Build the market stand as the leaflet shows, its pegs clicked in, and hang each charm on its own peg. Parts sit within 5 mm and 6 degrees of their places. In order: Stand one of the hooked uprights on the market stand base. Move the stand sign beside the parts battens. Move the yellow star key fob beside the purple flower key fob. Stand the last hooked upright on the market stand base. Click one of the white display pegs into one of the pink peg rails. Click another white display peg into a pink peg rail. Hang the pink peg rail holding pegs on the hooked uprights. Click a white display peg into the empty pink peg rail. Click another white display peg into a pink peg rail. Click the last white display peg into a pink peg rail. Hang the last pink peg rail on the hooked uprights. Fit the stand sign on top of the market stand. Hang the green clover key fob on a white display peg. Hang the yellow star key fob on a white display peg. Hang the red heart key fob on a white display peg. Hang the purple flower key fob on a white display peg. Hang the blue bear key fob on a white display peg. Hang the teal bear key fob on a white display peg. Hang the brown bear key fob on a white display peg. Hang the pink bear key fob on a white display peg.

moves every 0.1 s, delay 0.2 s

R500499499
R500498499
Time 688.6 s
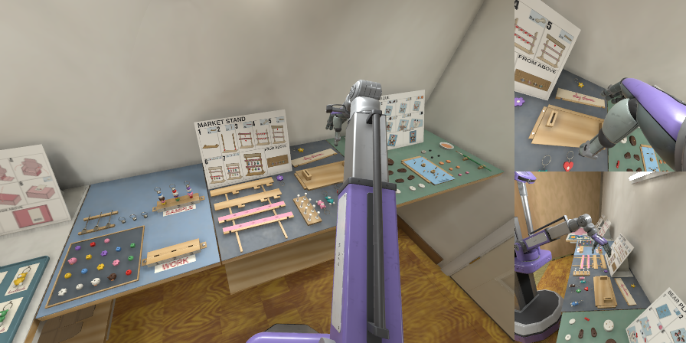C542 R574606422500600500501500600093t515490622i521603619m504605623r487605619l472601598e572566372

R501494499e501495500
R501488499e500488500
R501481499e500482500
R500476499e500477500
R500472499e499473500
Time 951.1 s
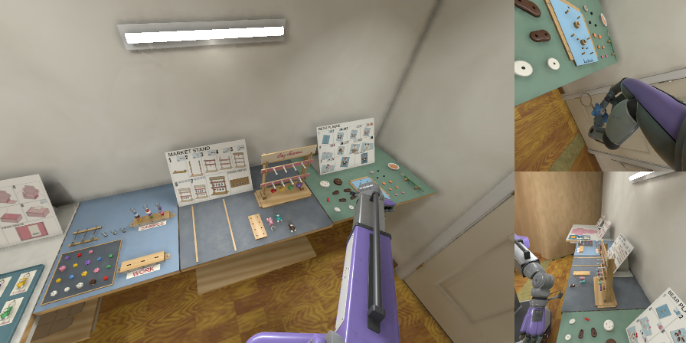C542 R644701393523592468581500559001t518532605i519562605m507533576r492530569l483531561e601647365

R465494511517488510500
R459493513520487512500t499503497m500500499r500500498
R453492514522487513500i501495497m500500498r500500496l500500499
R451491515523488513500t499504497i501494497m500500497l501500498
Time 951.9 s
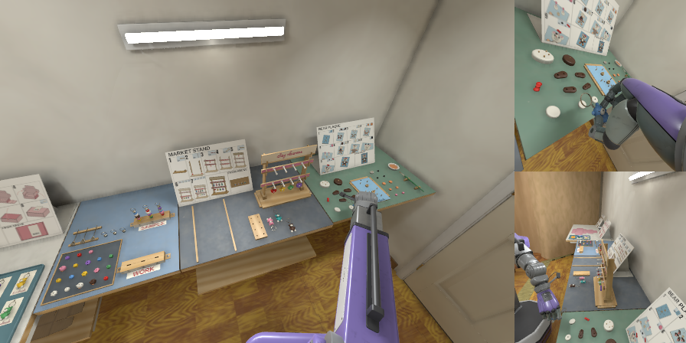C542 R616696404502599515563488576000t518532604i519562605m507533573r492529566l483531559e590645348

R445490514523498514500
R444490513523500514500
R445491512520502514500
R445491511519503514500
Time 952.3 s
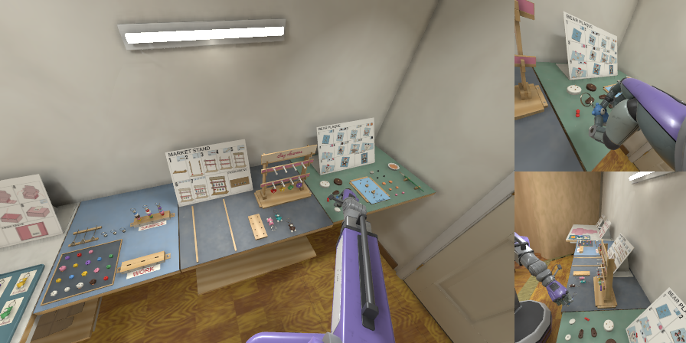C542 R594692411483588544562474574000t518532604i518562605m507533571r492529564l483531557e579649341

R448491510516504514500
R449491509515505513500
R448488508513506513500t499504497i501494498m500500499l501500500
R446487508512507514500t499501498i500496499m500499500r500500499l501500501
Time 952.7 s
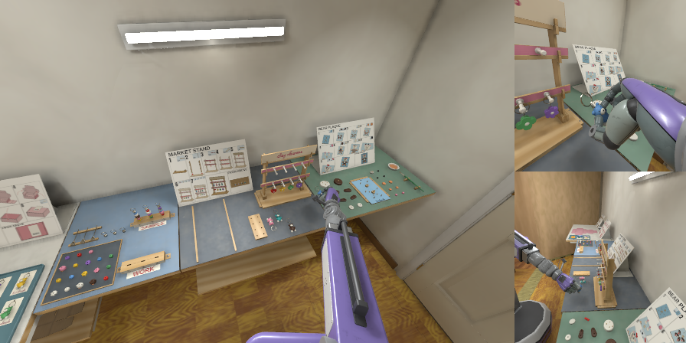C542 R573688416472570565570469564000t518532604i518562605m507533571r492529564l483531557e564655339

R445486507510509515500t499502497m500500501
R443485506508510516500t499503497i501494497
R442484504506511516500t500504497
R444484503504512517500i502493496m500500499
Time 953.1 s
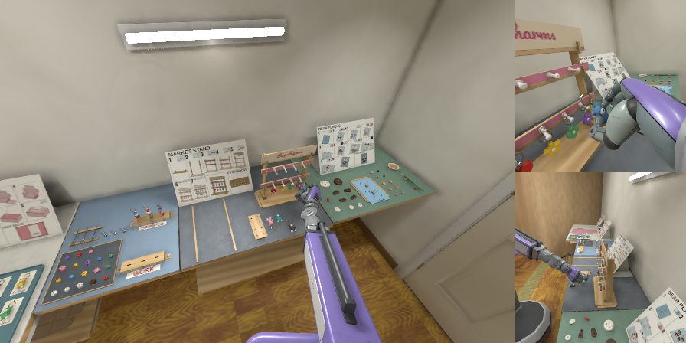C542 R552683420468553578581473552000t517532604i518562605m507532571r492529564l483531557e546656339

R449485502501511516500l501500500
R457486501499509514500t499505497
R469489500499506510500
R482493500499504506500
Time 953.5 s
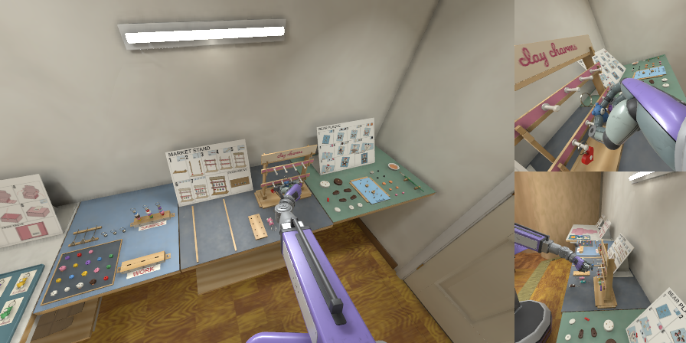C542 R530676422471542586592490537000t518532604i519562605m507533570r492529564l483531557e524652341

R492497500
R498499499500500501500t500503497i500496498
Rt500501497i500497499m500500502l501500502
Rm500500504r500501501l501500504
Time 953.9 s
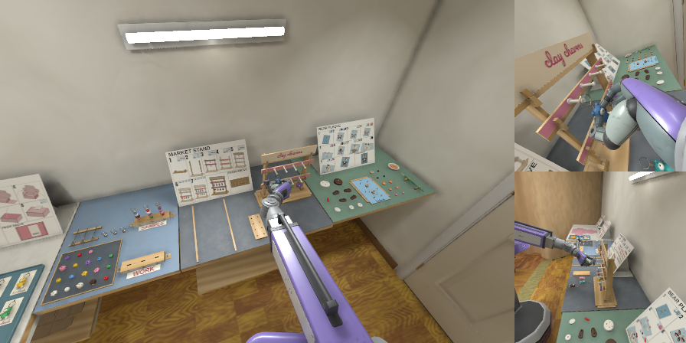C542 R521673422472541587595500530000t517532605i519562604m507533570r492529564l483531557e515648343

Rm500500504r499501502
Rm500501504r499500502l501500504
hold
hold
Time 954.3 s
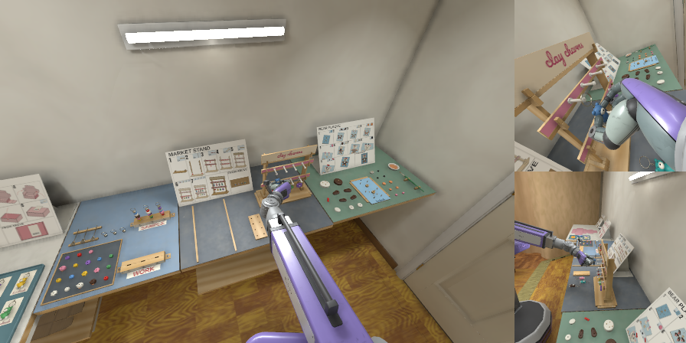C542 R521673422472541587595500531001t518532603i519562605m507533573r492529566l483531559e515648343

hold
hold
R502501499
R503501499t499501499m500500501r500501500l501501502
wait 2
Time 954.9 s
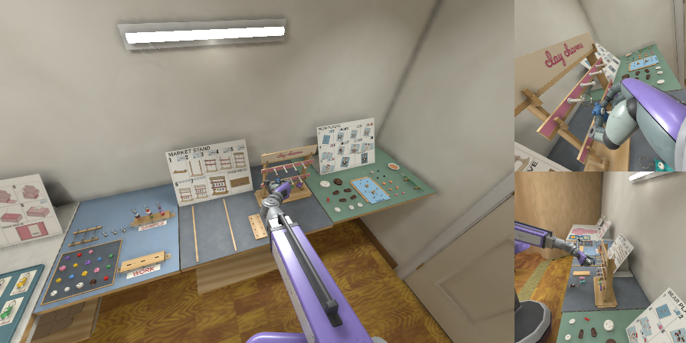C542 R521673422472541587595500531001t518532603i519562605m507533576r492529568l483530560e516648343

hold
R500501500503501502500
R500502501506502504500
R500503504510502506500
